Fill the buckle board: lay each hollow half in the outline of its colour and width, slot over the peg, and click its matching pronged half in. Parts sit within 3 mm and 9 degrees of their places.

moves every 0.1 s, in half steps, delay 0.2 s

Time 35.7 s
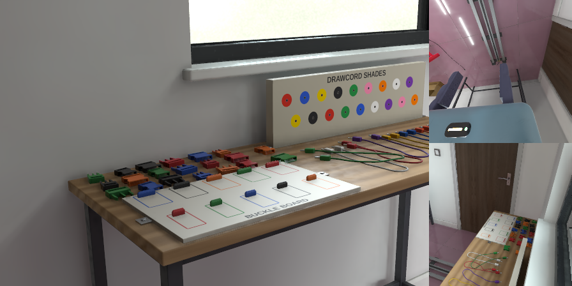C514 R642539260500600500416500446072e713491219

hold
B501500500
B505500501
B509500502
B514500503
B519500504
B524500505
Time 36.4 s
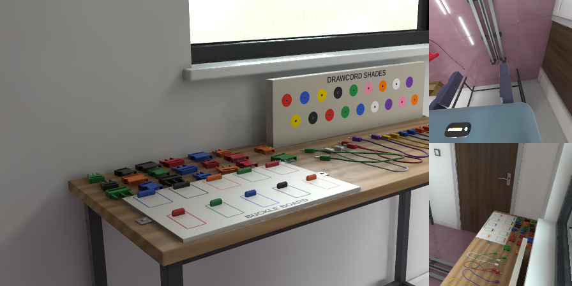C514 R640539262500600500416500445072e711491222

B528500506
B533499506
B536499507
B541500508
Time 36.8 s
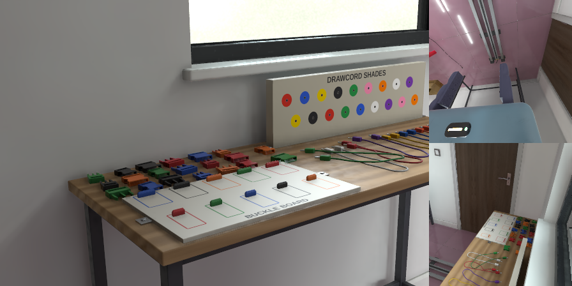C514 R633539269500600500417500444072e704491231

B545499509
B548498510
B551498511
B554497511
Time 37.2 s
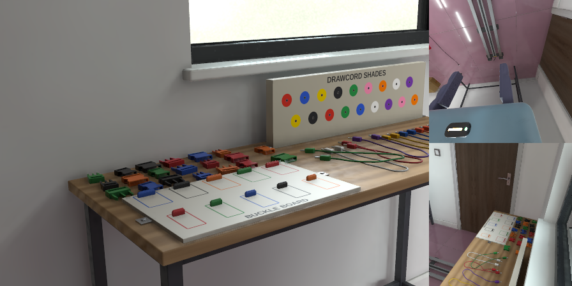C514 R622539282500600500419500442072e693491246

B557496512
B560496513
B563496513
B564495513
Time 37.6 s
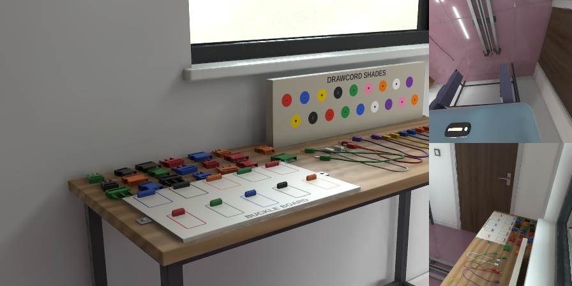C514 R606539299500600500421500439072e678491266

B566493513
B567492514
B570492515
B570492515
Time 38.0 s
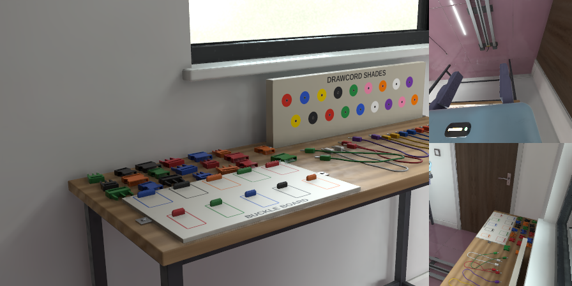C514 R589539318500600500423500436072e662491289

B570490514
B571489515
B571489515
B570488515
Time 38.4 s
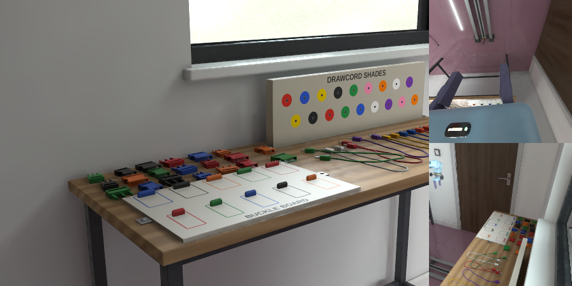C514 R569539340500600500426500432072e644491314

B570486515
B569486514
B567487514
B565486514
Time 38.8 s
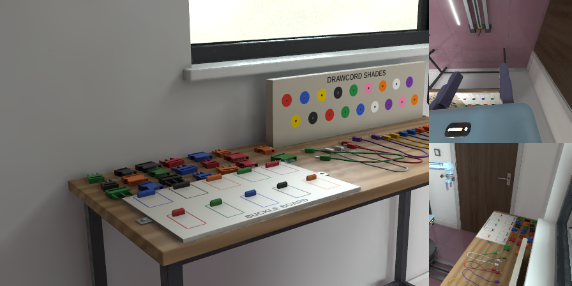C514 R550539361500600500429500429072e626491339

B564485514
B561485513
B559485513
B556485513
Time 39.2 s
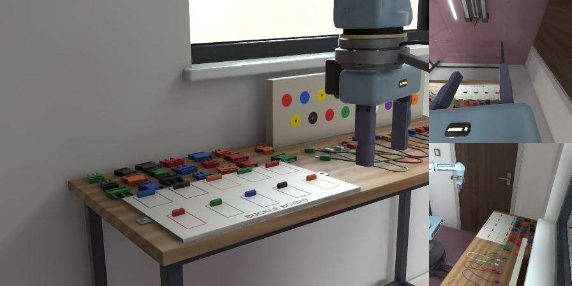C514 R532539380500600500432500426072e609491361

B554485512
B550485511
B547486511
B544487510
